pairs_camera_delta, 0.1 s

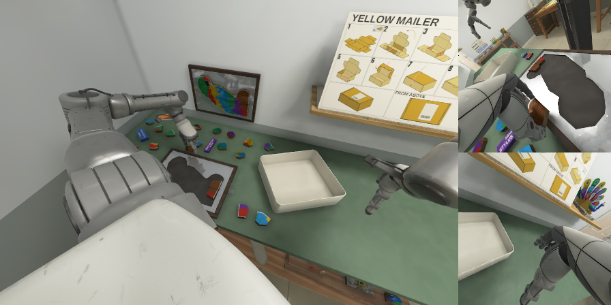R 406 116 457, 0 68 73, 77 -47 44, 104, tips 9 -10 133, 25 112 135, 7 113 135, -11 113 131. L -201 -23 856, -2 68 74, -74 -50 44, 42, tips 12 -11 134, 17 -91 136, 7 -48 69, -11 -45 62. Base. Head 50 47. Camera 688, 0 -68 -73

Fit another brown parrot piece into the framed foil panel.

R: position x=+0 y=+0 z=+0 | L: position x=+59 y=+33 z=-25 rotation rx=-0.1 ry=-4.4 rz=-6.2 grip=-15 thumb thumb_x=+0 thumb_y=-6 thumb_z=+0 index index_x=+0 index_y=+6 index_z=+0 middle middle_x=+0 middle_y=+0 middle_z=+1 ring ring_x=+0 ring_y=+0 ring_z=+0 | base forward=+0 left=+0 turn_left=+0.0
